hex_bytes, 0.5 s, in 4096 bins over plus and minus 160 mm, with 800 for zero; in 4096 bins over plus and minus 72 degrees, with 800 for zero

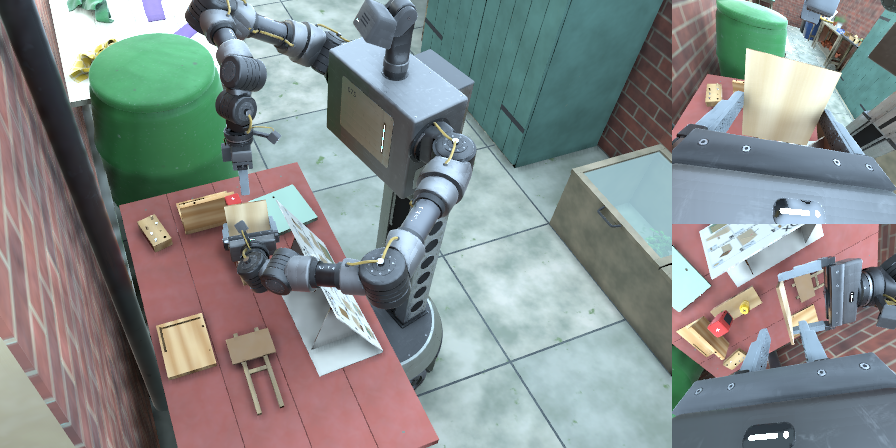R -185 1148 1122, 5 96 -26, 18 -26 -95, 41. L -176 1249 1079, -20 29 94, 98 -4 22, 105. Base. Camera 1576, 3 75 66, 100 -4 0

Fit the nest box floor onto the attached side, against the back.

800800800800800800A0F85280D8287E581A82B21D800800800
